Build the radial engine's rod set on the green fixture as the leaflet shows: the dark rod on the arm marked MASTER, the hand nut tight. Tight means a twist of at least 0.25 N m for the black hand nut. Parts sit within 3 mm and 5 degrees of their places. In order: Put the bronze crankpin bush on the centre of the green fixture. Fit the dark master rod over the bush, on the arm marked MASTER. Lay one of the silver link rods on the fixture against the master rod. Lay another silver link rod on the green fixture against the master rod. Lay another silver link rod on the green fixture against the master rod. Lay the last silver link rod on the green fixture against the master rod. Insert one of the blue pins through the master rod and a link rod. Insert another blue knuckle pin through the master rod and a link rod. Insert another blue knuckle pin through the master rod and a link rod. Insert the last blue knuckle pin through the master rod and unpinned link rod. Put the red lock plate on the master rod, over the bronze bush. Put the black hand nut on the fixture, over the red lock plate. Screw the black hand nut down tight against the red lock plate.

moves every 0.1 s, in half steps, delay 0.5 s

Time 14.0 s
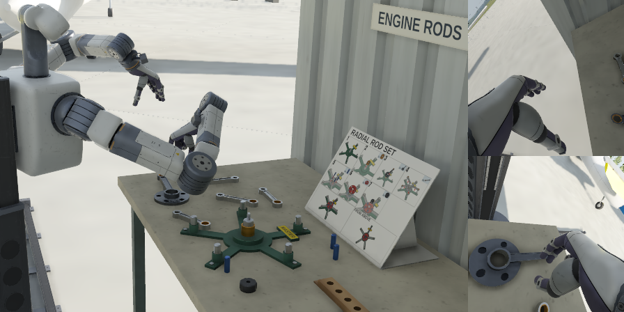C519 R460675746500600500404500526032t515523624i524571626m506570625r490540566l478539559e478657669 L429636791500600500430500429096t515512623i521394624m504394625r487393622l472396602e349596828

R481520479500460500500e508476504
R485538483500470502500e504486500
R491552489500482500500e500500496
R496542496
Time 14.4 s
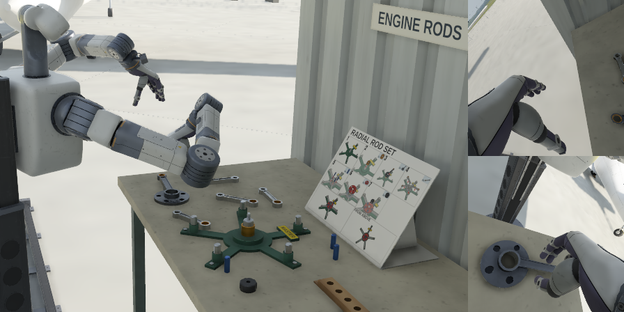C519 R456677742500600500400500498032t515523624i524570626m506570625r490540566l478539559e480652670 L429636791500600500430500429096t515512623i521394624m504394625r487393622l472396602e349596828

R498520500500498500500
hold
hold
hold
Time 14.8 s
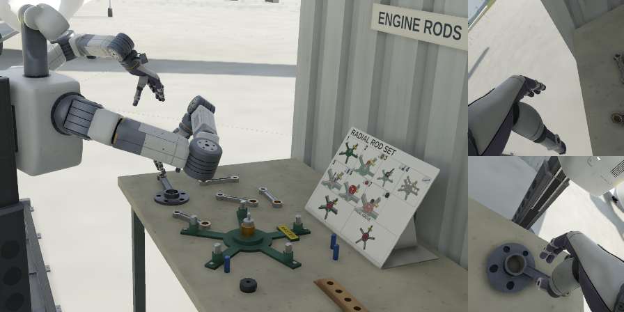C519 R452681738500600500404500472032t515523624i524570626m506570625r490540566l478539559e482647670 L429636791500600500430500429096t515512623i521394624m504394625r487393622l472396602e349596828

R502520500
R502538500
R502550500
R500544500t500504501i500493500m500495500
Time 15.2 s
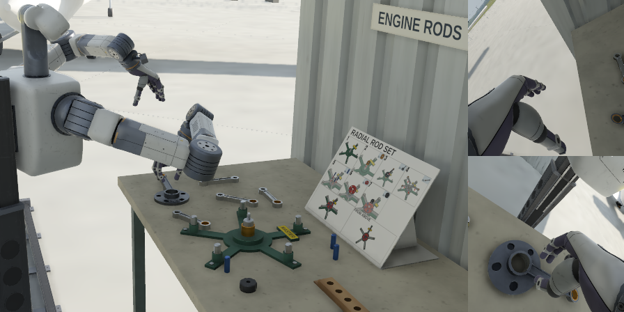C519 R452687738500600500405500469032t515523624i524570626m506570625r490540566l478539559e481648670 L429636791500600500430500429096t515512623i521394624m504394625r487393622l472396602e349596828

R500530500
R500514500i500493500m500495500
Rt500506500i500493500m500495500
Rt500506500i500498500m500495500
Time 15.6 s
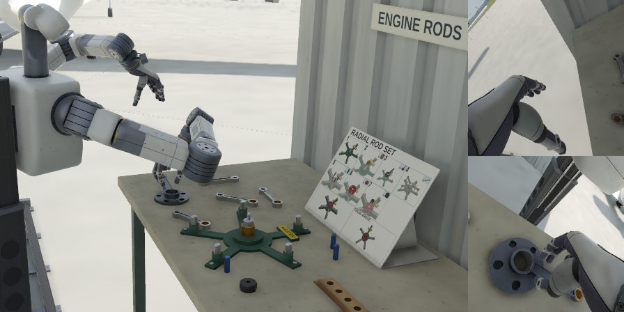C519 R452691738500600500405500469032t515523624i524570626m506570625r490540566l478539559e481649670 L429636791500600500430500429096t515512623i521394624m504394625r487393622l472396602e349596828

Rt500506500i500499499m500500499
R502502500t500506498i499492498m500496498
Rt501518494i498486496m500490496r500500497l501501498
Rt503529487i497479493m499484493
